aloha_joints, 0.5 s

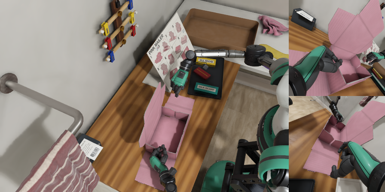R joints 56 53 -56 78 110 -70 -72, 513 -233 79, 1 13 -99, 15 98 13, 33, tips 16 14 111, 16 80 113, 6 44 74, -10 40 66, -22 39 60. L joints 10 42 -27 92 128 -29 -13, 490 116 64, 2 -97 -25, -100 -1 -4, 0, tips 29 -48 119, 18 -46 121, 6 -44 72, -9 -41 65, -21 -39 58. Torso joints 293. Base. Camera 323 652 1195, 26 -56 -79, -93 -38 -4
[0.179, 0.733, -0.464, 1.612, 2.237, -0.510, -0.230, 0.00, 0.029, -0.048, 0.119, 0.018, -0.046, 0.121, 0.006, -0.044, 0.072, -0.009, -0.041, 0.065, -0.021, -0.039, 0.058, 0.974, 0.928, -0.975, 1.359, 1.921, -1.214, -1.255, 0.34, 0.016, 0.014, 0.111, 0.016, 0.080, 0.113, 0.006, 0.044, 0.074, -0.010, 0.040, 0.066, -0.022, 0.039, 0.060, 0.293, 0.000, 0.000, 0.000]

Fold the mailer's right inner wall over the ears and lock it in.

[0.179, 0.700, -0.464, 1.563, 2.243, -0.540, -0.260, 0.07, 0.015, -0.031, 0.124, 0.015, -0.062, 0.125, 0.007, -0.044, 0.072, -0.010, -0.041, 0.064, -0.021, -0.039, 0.058, 0.948, 0.927, -0.981, 1.301, 1.896, -1.208, -1.304, 0.29, 0.016, 0.019, 0.108, 0.016, 0.076, 0.109, 0.006, 0.044, 0.073, -0.010, 0.040, 0.065, -0.021, 0.039, 0.059, 0.292, 0.000, 0.000, 0.000]
